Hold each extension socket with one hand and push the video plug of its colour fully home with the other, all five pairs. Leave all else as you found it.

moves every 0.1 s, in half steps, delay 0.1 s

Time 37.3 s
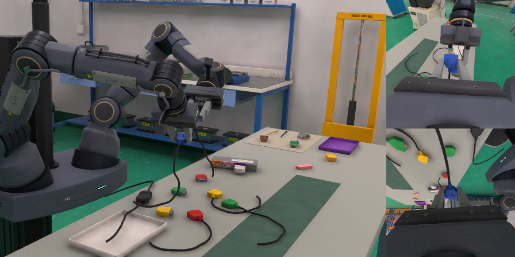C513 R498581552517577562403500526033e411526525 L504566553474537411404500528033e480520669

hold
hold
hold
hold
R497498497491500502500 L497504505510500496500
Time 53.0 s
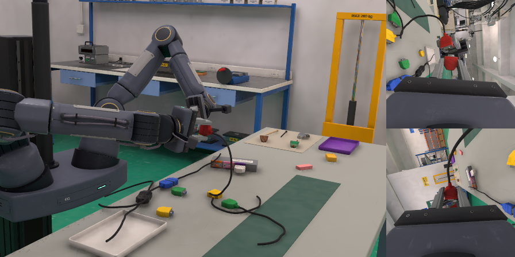C513 R515574557565513575485599496033e400559495 L504573569485502401484401501033e480523679

R497494505504496483500 L500498500500502516500
R497498503
L498498501500500500500
hold
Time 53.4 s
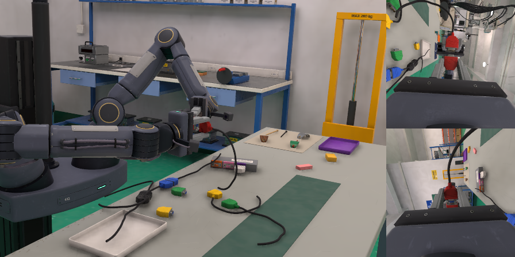C513 R514573558565500576501600500033e401570492 L505573568483500402499400500033e482524678

hold
hold
R498498501
R500498503
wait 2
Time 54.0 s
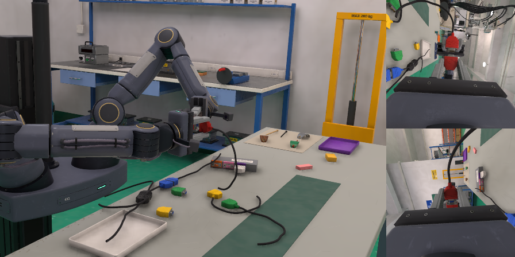C513 R515573558564500576500600500033e401570492 L505573568483500402499400500033e482524678

hold
R494500505
R491500511
R489498512
R489498509
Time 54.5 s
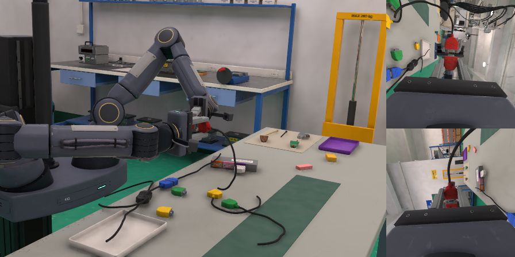C513 R514573559564500576500600500033e401570492 L505573568483500402499400500033e482524678

R489498509 L500498497500498500500
R491498511500496500500 L503498495
R488498516 L506498492500496500500
R484498522500492500500 L511498491500494500500
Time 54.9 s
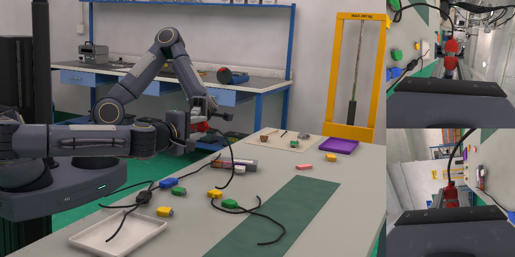C513 R513573560565500576500600500033e400570492 L505573568483500402499400500033e482524678

R480498526 L512498490
R478498530499490498500 L514498488500492500500
hold
hold
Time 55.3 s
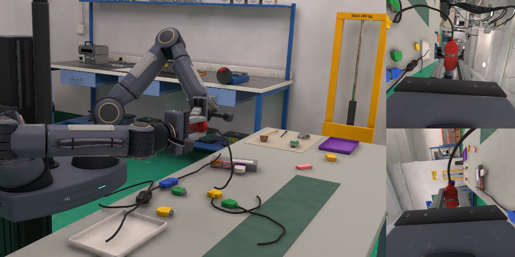C513 R512573560566500576500600499033e399570492 L505573567483500401500400500033e482525678

R487496522500490500500 L509496495500494500500
R492498515500494500500 L504498502500498500500
R497498508502498499500 L501498504500500500500
R501498502502500499500 L497498505500502500500
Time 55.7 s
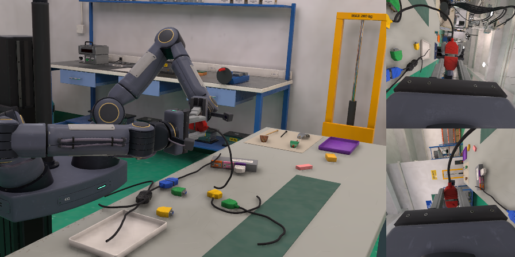C513 R512573561565500576500600500033e399569492 L505573568483500402500400500033e482524678

L495498504
R500498497
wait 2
R502498496500502500517
hold
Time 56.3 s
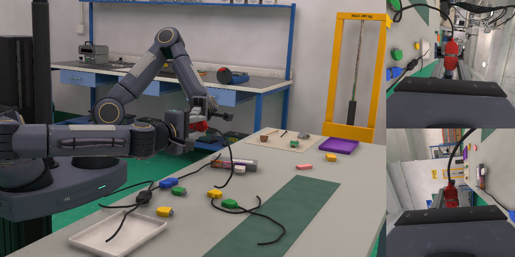C513 R512573561565500576500600500033e400570492 L505573568483500402500400500033e482524678

hold
hold
R497498500
R493498495
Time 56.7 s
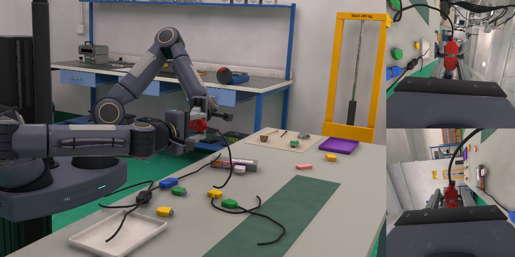C513 R512573561565500576500600500050e400570492 L504573569482500402500400500033e482524678

R487498488 L497498503500500497500
R480498477 L495502510506504489500
R474498470 L496506517516508478500
R470496468 L501514523531514460500
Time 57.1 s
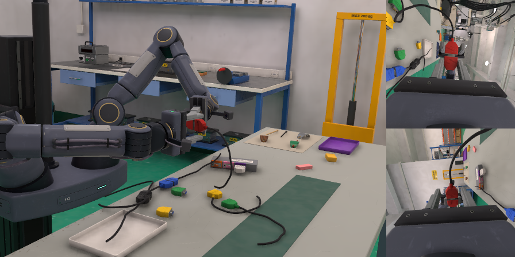C513 R510573557565500576500600500050e397569491 L504573570480504402495400497033e481523678

R468494467 L508524530542518442500
R467492468 L516534534546520431500
R470490468 L519542534543522428500
R472486471 L523548536541522425500
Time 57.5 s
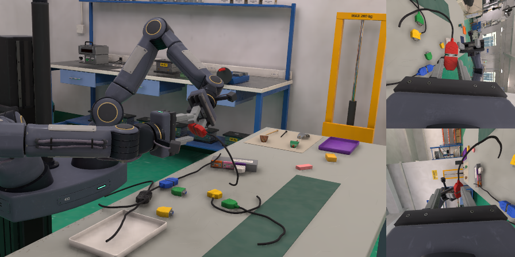C513 R503572550565500576500600500050e389568489 L506579576478542412452417473033e472516676

R476482476 L526554536539522423500
R485482486 L526562536535522422500
R493484495 L529572536531522423500
L529588536526518432500
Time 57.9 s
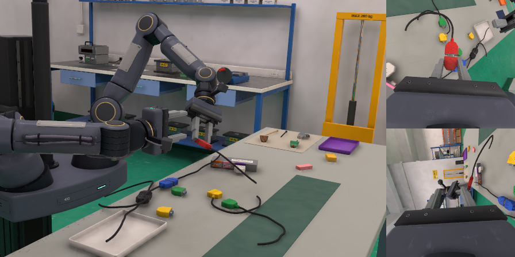C513 R499568545565500576500600500050e384566489 L512592583498571430412466468033e466512674

L526596533519514446500
L517590522509508468500
L510578515
L504558510
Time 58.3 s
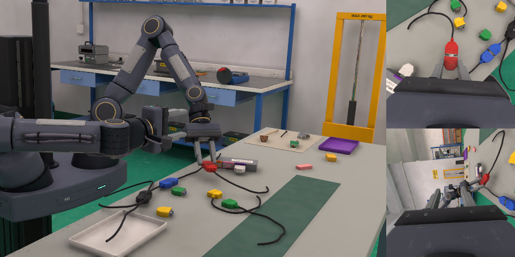C513 R499568545565500576500600500050e384565489 L518612589517576438403500474033e470515673

L501534504
L497512500
hold
hold
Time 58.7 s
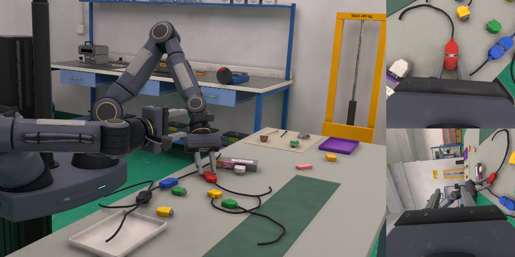C513 R499568546565500576500600500050e384565489 L518618590517576438404500474033e477519674

hold
L498500501
L498500501500500500510
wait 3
L498498501
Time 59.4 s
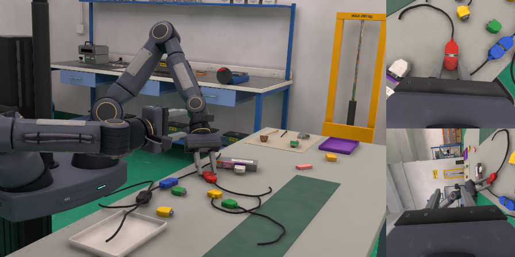C513 R499568546565500576500600500050e384565489 L518618590517576438404500474042e477519674

hold
R498498501497500500500 L498494501
R498498501490502504500 L500476497
R498500501480502507500 L504456489502504499500
R498506504462504514500 L506444471511522485500
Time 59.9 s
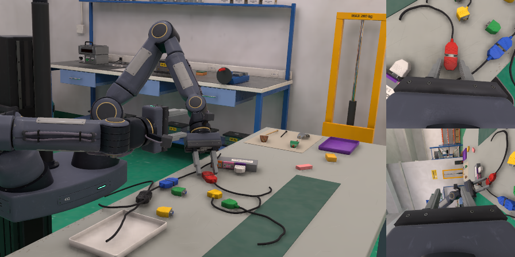C513 R499568545566503575499600497050e383563489 L518617589517576438404500474043e476518673

R498514504449504521500 L511442451523544472500
R497518505444504524500 L513452436531560462500
R497524505443504526500 L516468433534570460500
R497528508440502526500e522408577 L516480427534578460500
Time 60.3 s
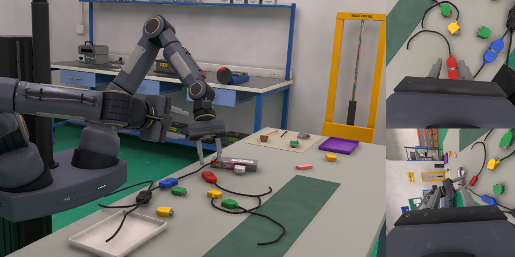C513 R499571546565535568486593465050e384541499 L520606580514582445402519503043e473514665

R497532508441500527500e529426573 L516488427534578463500
R495542510443500526500e538440571 L517494425534582466500e556538430
R494550511444500524500e539454567 L518498429532582470500
R493568514443500517500e540464561 L516502430530584474500
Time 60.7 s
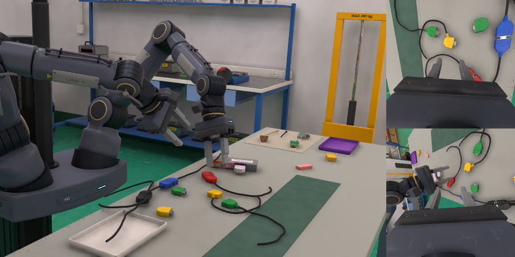C513 R499578548555571544470566431050e389524515 L524603564510591460429535562043e483520651

R493582517443498510500e540470558 L515506429530586477500
R493586517446500496500e533472559 L513510433530584482500
R495580515451502487500 L513514436528584486500
R493564514459502483500 L511514440525586489500
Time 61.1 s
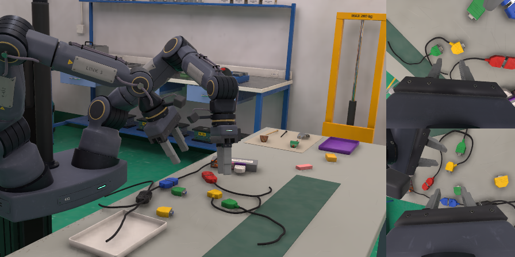C513 R498595551549586511467531411050e397517528 L528604549505597477487523596043e493532632

R495550512463504485500 L511518443523586493500
R495538510468504488500 L511522451521582497500
R497530505474504491500 L508522464519570497500
R497522503479504494500 L506520476513552499500
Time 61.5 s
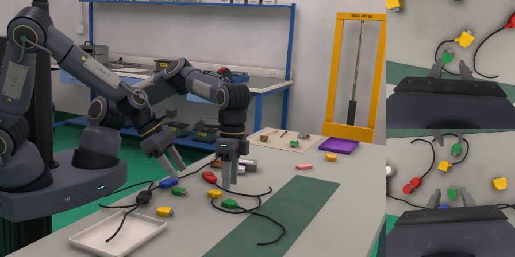C513 R497606553558580487467509406050e403512544 L531608537500600493547506588043e494548611

R497514503489502496500 L504516489507530499500
R498508501496500498500 L500508497503512500500
L497500500500504500500
hold
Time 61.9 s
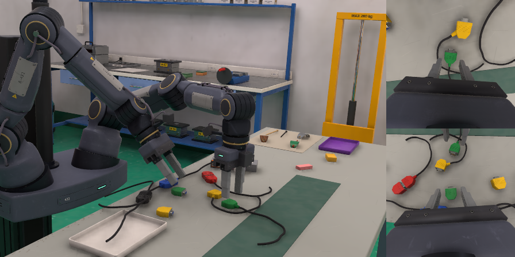C513 R497610553560577478466501406050e407511552 L532612534499600500569500573043e491556601

hold
R498498501
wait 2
L500498503
hold
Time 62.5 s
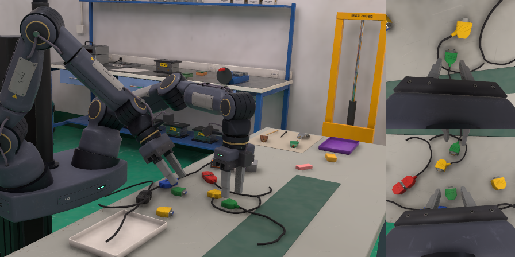C513 R497610553560577478466500406050e407511552 L532612534499600500569500572043e492556601

hold
hold
R497510503 L496504501
R497520503498502501500 L494512502502502499500
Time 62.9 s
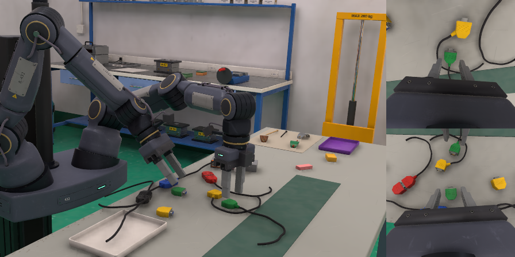C513 R497610553561577478466500406050e407511552 L532612534500600500569500572043e492556601

R497528503 L496522501
R497530500 L497528503
R497526500 L498526501
R498518501 L498516501
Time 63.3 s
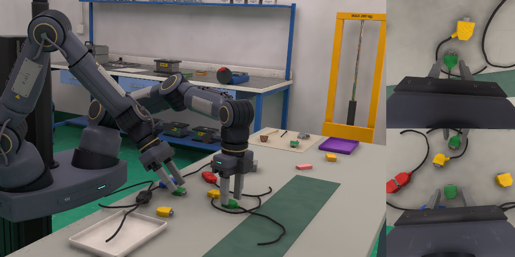C513 R497617553560577477465500406050e411513555 L531617534500600501570500572043e492557602

R498510501 L498508501
hold
hold
hold
R497498500499500498460 L498498501499500498460
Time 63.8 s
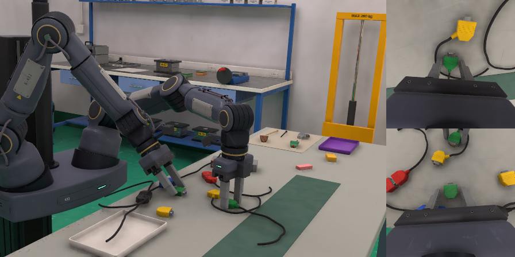C513 R497619553560577477465500406050e413514555 L532619534500600501569500572043e493558602

R498498501499500498460 L498498501499500498460
R498498501500500500460 L497498503500500500460
hold
R500498500500500500464 L497498500500500500466
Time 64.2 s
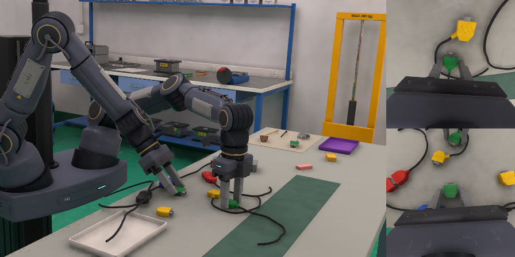C513 R497619553560577477465499406036e413514555 L532619534500600500569500572034e493557603

hold
R498488501 L498488501
R497470500 L497468503
R498440501502498499500 L495440507500496500500
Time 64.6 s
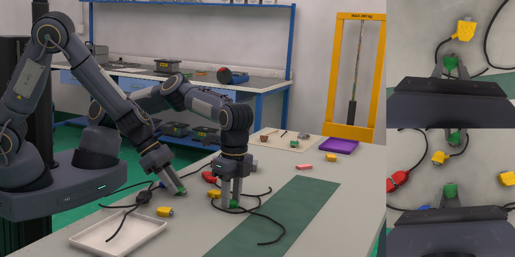C513 R497618553560577477465499406033e412513555 L532618534500600500569500572033e493557602

R500412506501494502500 L491412514501492502500
R501406507501486504500 L488396526503480503500
R501418507502474509500 L485394537504458507500
R502434506502464511500 L483406547504440507500
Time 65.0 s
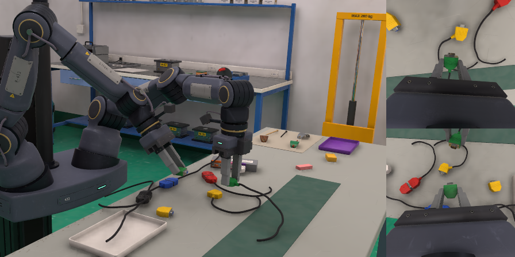C513 R497602554560578481469500405033e401510549 L530602537499600501564500577033e490551603

R504442507502458514500 L479418552501434502500
R506446513502448511500 L476426558499428496500
R507454518500440506500 L473438558499426493500
R510464518500434494500 L471450555500424497500
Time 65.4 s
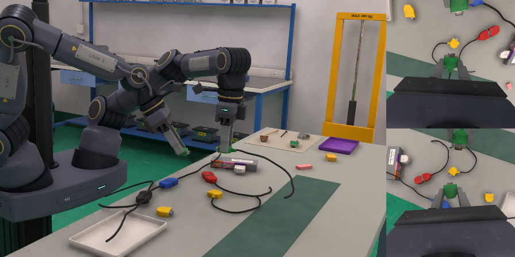C513 R498589556556583500500500400033e395512537 L526583547498600500521500598033e489537614

R513476518507432481500 L468458552498424507500e492460558
R513486518514436467500 L468466546494426518500
R513494515520446459500e492584390 L470476539489432530500
R513500515527452455500 L469484532480436538500
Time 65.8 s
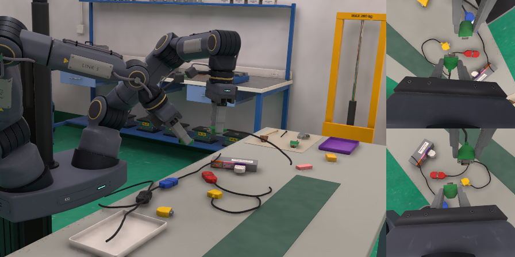C513 R501583560558575530545501411033e393520521 L520574558494600497467501594033e486527628

R514502517534456454500 L472490522473444542500
R513502518539460456500 L475494514467452542500
R513502515538468462500 L478498506465460539500
R510504515533474471500 L482500500467468532500
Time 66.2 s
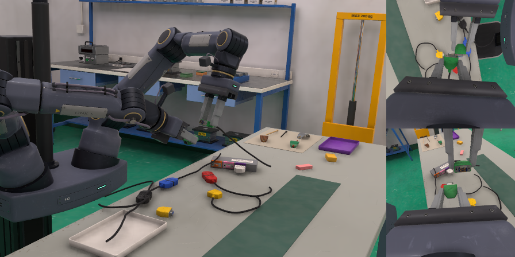C513 R504583563562545564572500430033e395550497 L514572563472592473431501572033e487523644

R506504513521484482500 L487500498475478519500
R504502510512490490500 L493500498485488510500
L496498498
L497500500498500501500
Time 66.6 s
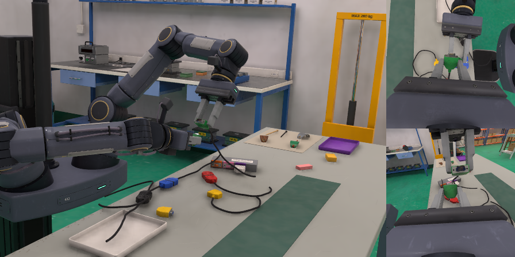C513 R506584564558522578580500441033e399574491 L512573562465580451419500559033e486522655

R498500501
L498498501
hold
hold
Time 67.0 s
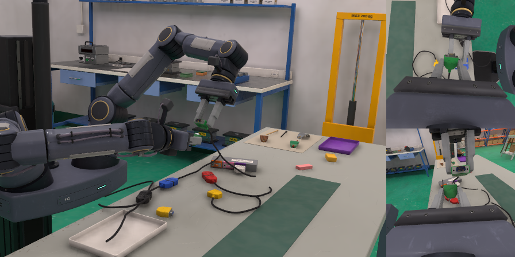C513 R506584565558522579581500441033e399575491 L511573562464579450419500559033e486522655

hold
hold
hold
hold
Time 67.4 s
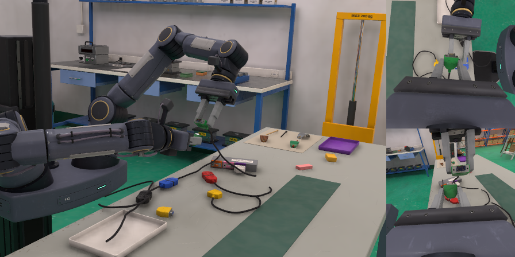C513 R506584565557522579581500441033e399575491 L512573562464579451419500559033e486522655

hold
R490492485502506499500 L512502514505504496500
R485480465503512497500 L528506526509510492500
R491450444506522495500 L549522526517522486500
R505422435508530493500 L564540519526532478500
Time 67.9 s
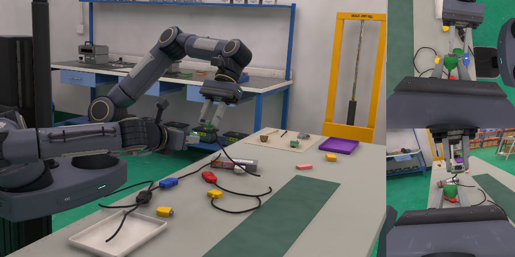C513 R505581560563520575577500436033e395574490 L516574566465583456422501563033e487523654

R524410448509534492500 L557548496529536472500
R538412470508534491500 L539544474525534471500
R537436497506526492500 L515528468519526476500
R525470513503516495500 L497510476511514485500
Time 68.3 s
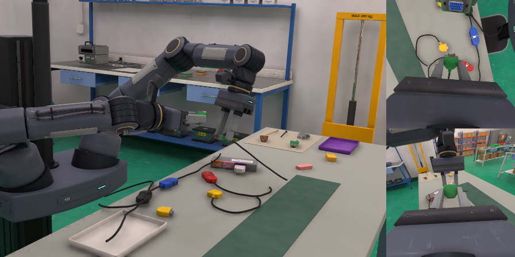C513 R510563550580512559560500420033e389563490 L527583563474594481440500580033e493531639

R512490514500508497500 L494500487
L496500495
L497500500
hold
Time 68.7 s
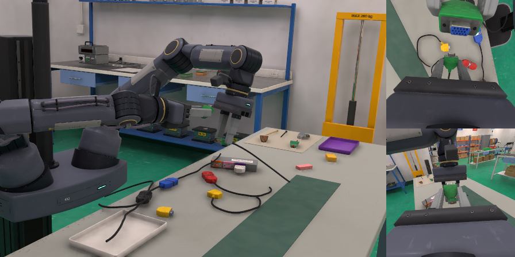C513 R513561552583510555555500417033e391558492 L526584561477596485443500582033e493532633

hold
hold
hold
hold
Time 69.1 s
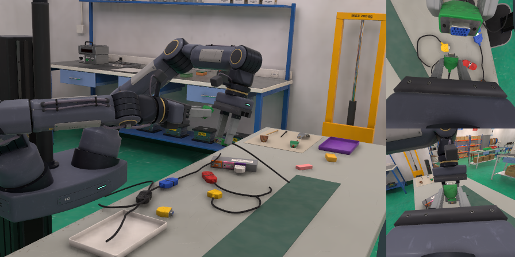C513 R513561552583511555555500417033e391558492 L526584561477596484443500582033e493532633

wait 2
R498500504512502511500 L498498501490502498500
R497504505528502523500 L499500498478502496500
R494512511547502539500 L500500497458504491500
R492522509562504553500 L502502493443504489500
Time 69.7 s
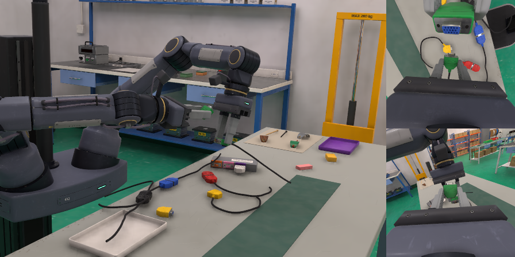C513 R513562553582512556554517417033e391557493 L526584560479594474444510583033e492530638

R492528512569504562500 L505500493436504490500
R494530511569504562500 L502500490436506490500
R495532510571506560500 L501500489436506490500
R495532510571506560500 L499498490436504490500
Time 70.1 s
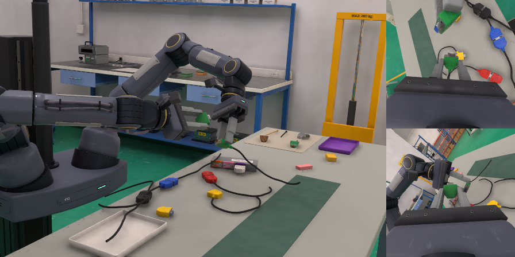C513 R512568555577518561529575441033e392552495 L526585558484574435450550571033e492528658

R497530508571504560500 L499496490436504490500
R500530506568504560500 L498496491437504488500
R504528505567504559500 L496496493437504488500
R504520505562504553500 L495492494444504490500
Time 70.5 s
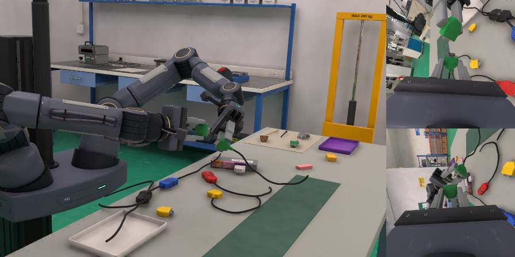C513 R511575556571518568487598488033e394551496 L526585556486539409457581541033e498541675

R504512502547504539500 L495492497459502493500e533620541
R503506500529502525500 L493492498475502495500e520588523
R502500499512500511500 L494494500487502498500
hold
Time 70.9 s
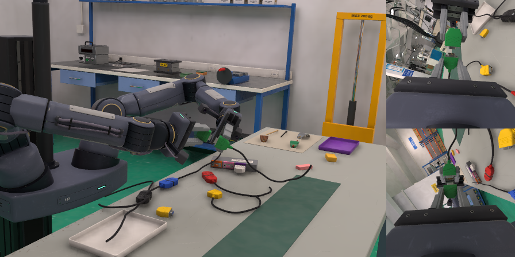C513 R513578556568515572462591517033e398552497 L526583555485515402462590519033e505565685

R497498500500500500500 L497500500500500500500
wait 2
R498498501
hold
L497498500
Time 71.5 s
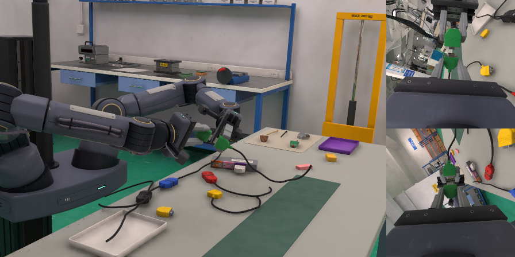C513 R513578556568515572462591518033e398552497 L526584555485514402462590519033e506567685

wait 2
L493496501500498500500
L487494503
L486492502499498498500
L487492501
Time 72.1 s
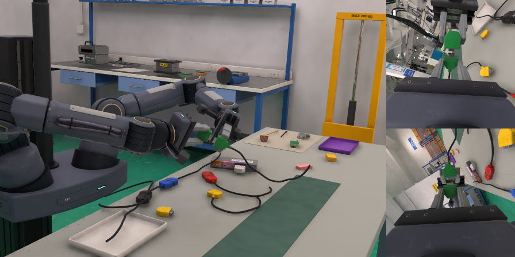C513 R513578556568515572462591518033e398552497 L524583555486514402461590518033e505567686

R502500499500502500500 L487494501500502500500
R504502499 L487492503
R509504498498504501500 L480490501497504500500
R512506495498506501500 L473488500497508500500
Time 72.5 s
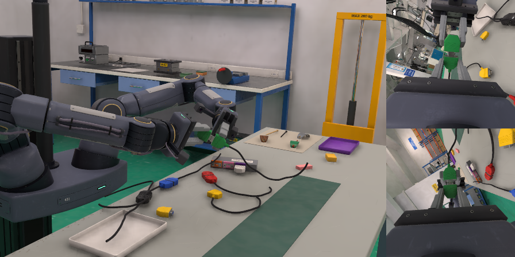C513 R513578557568514572462591518033e398552497 L523582556487514402461590518033e504566687

R516508494497508503500 L467486499497510500500
R518510493497510503500 L463486497496512501500
hold
hold
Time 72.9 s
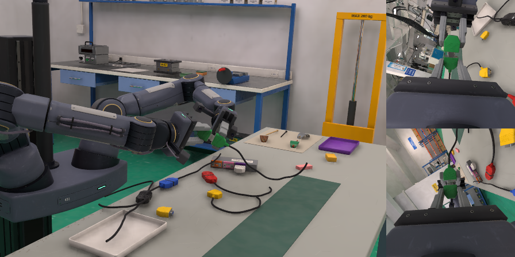C513 R513578557568515572461591518033e399552498 L523582556488514402461591518034e504566688

R510506494498506501500 L473490494497508500500
R503504495500504500500 L481492493500506500500
R499502496500502500500 L488496495502502499500
R494500500500500500500 L496498495
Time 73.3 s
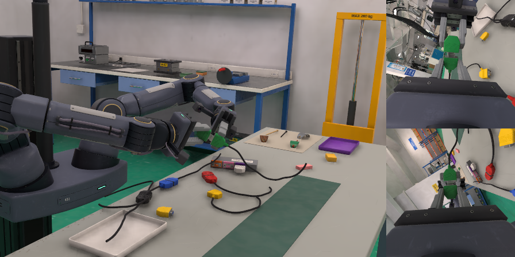C513 R513578557568514572462591519033e398552497 L522582556487514402461590518033e504565687

L499498498499500498500
hold
hold
R497498500
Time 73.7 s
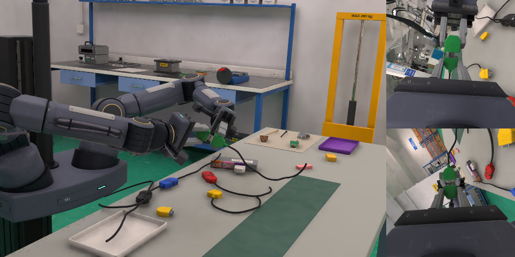C513 R513578557568514572462590519033e398552497 L522582555488514402462591518033e504565687

R497498500500498500500
hold
hold
R498498501 L503502500
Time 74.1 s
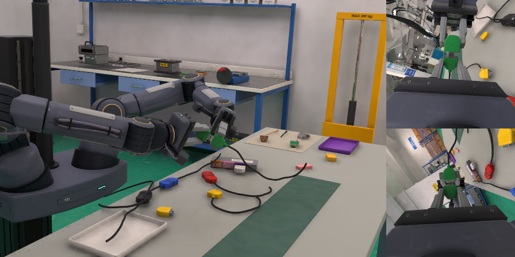C513 R513578556568514572461590518033e398552497 L522582555488514402462591518033e504566687

R500498500500502500500 L508504501500502500500
R500500500 L511504501
L510504499
L507502499
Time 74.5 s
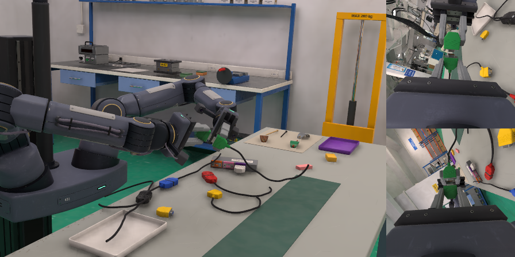C513 R513578556568514572461590518033e398552497 L524583555487514402462591518033e505567686

hold
R498498501
hold
L496496501500498500500
L493494504503494500500
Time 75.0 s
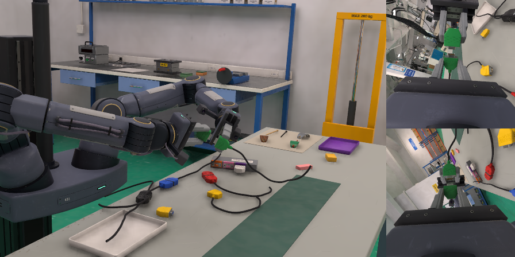C513 R513578556568514572461590518033e398552497 L525584555487514402462591518033e505567686

L488492508504492499500
L487492506
L487492503500498500500
R502500499 L487494501
